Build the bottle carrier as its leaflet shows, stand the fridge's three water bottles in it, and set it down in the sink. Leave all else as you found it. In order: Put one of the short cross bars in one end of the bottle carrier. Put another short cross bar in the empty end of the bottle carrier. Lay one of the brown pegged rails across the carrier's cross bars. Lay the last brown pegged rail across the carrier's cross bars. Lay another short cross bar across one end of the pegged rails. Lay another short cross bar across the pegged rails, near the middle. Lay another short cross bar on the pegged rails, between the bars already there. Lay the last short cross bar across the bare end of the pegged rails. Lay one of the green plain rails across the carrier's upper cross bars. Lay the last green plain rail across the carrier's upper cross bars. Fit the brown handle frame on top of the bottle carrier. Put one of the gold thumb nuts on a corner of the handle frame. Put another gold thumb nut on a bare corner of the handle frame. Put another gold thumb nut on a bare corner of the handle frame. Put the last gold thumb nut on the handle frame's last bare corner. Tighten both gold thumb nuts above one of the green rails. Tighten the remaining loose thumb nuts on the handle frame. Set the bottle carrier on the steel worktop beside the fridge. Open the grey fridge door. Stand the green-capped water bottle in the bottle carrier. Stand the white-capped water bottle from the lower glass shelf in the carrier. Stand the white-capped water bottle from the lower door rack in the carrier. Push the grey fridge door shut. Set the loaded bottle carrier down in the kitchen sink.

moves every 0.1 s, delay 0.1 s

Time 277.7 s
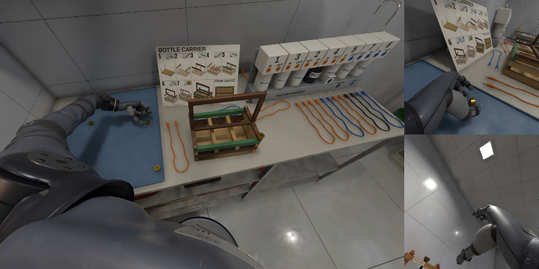C555 R536435317523502597495400503096t515488623i521606624m504606625r487607622l472604602e599491251 L431650379559571461445500416025t515481624i515425625m506457574r490459566l478461559e396586307 E525555

hold
hold
hold
hold
L500503500
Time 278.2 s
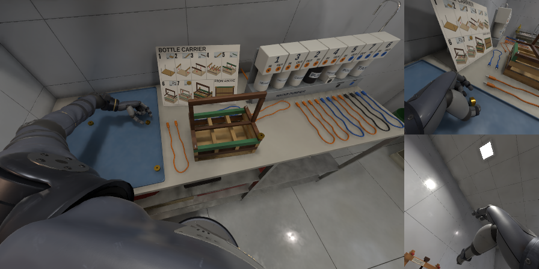C555 R536435317523502597495400503096t515488623i521606624m504606625r487607622l472604602e599491251 L431650379559571461445500416025t515481624i515425625m506457574r490459566l478461559e396586307 E525555

L500507500
L500510500
L500511500
L500511500
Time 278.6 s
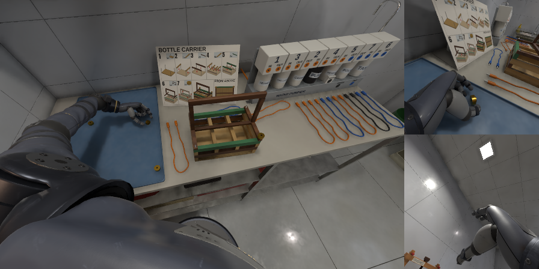C555 R536435317523502597495400503096t515488623i521606624m504606625r487607622l472604602e599491251 L430653379559571461445500416025t515481624i515425625m506457574r490459566l478461559e398588308 E525555

L500509500
hold
hold
L500500500
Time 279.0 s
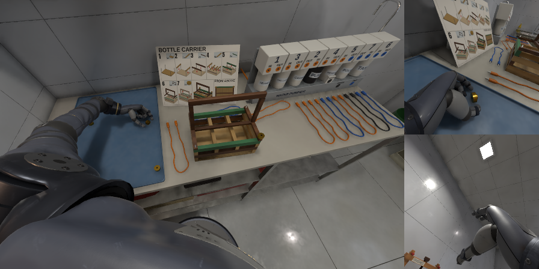C555 R536435317523502597495400503096t515488623i521606624m504606625r487607622l472604602e599491251 L430656379559571461445500416025t515481624i515425625m506457574r490459566l478461559e401590309 E525555

hold
Lt500497500i500503500
Lt500496500i500504500
Li500504500
Lt500497500i500504500
Li500504500
Lt500497500i500504500
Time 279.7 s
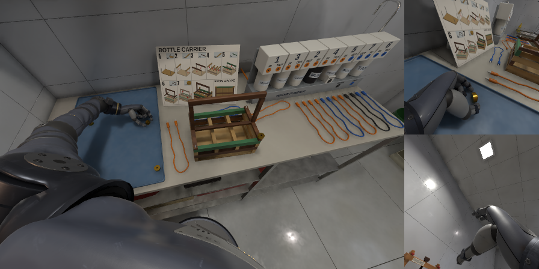C555 R536435317523502597495400503096t515488623i521606624m504606625r487607622l472604602e599491251 L430657379559571461445500416018t515477624i515430625m506457574r490459566l478461559e401590309 E525555

Li500504500
Lt500497500i500504500
Li500504500
Lt500497500i500504500
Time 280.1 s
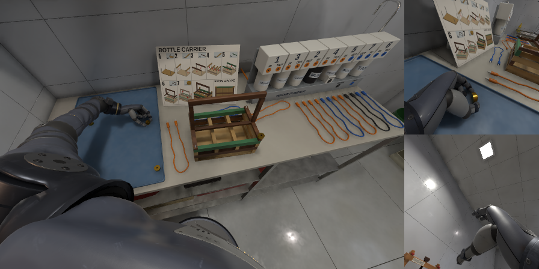C555 R536435317523502597495400503096t515488623i521606624m504606625r487607622l472604602e599491251 L430656379559571461445500416012t515473624i516435625m506457574r490459566l478461559e401590309 E525555

Lt500497500i499500500
Lt500498500i500502499
Lt500495499i501507498m500500498r500500499l501500499
Lt500492498i502511497m500500497r500500497l501499497
